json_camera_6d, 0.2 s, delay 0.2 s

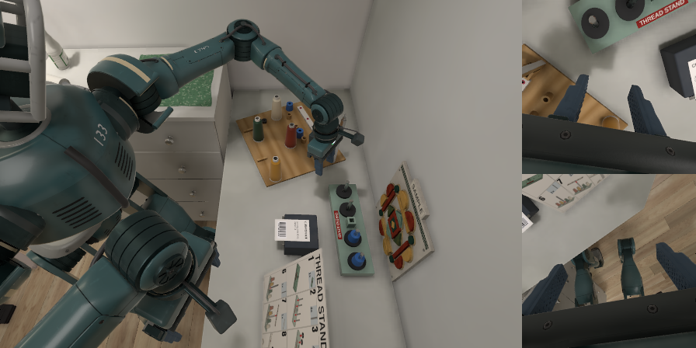R -106 194 460, 3 57 82, -41 76 -51, 110. L 190 -27 862, 14 63 77, -64 65 -42, 50. Base. Camera 858, -4 -57 -82
{"right": {"position": [-0.106, 0.194, 0.460], "rotation": [0.911, 0.319, -0.260, -0.410, 0.757, -0.509], "gripper": 0.110}, "left": {"position": [0.190, -0.027, 0.862], "rotation": [0.758, 0.429, -0.491, -0.637, 0.649, -0.416], "gripper": 0.050}, "base": [0.000, 0.000, 0.000]}

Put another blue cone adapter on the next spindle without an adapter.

{"right": {"position": [-0.106, 0.193, 0.460], "rotation": [0.911, 0.318, -0.261, -0.410, 0.757, -0.509], "gripper": 0.110}, "left": {"position": [0.159, -0.112, 0.918], "rotation": [0.846, 0.358, -0.394, -0.521, 0.711, -0.473], "gripper": 0.050}, "base": [0.000, 0.000, 0.000]}
